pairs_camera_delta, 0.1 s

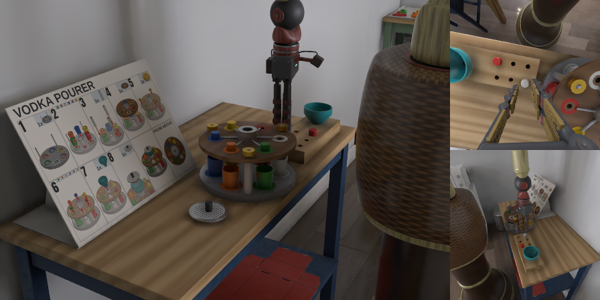R 154 -76 1467, 2 91 40, -31 39 -87, 30. Camera 1448, -1 -91 -41

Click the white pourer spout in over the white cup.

position x=+0 y=+0 z=+0
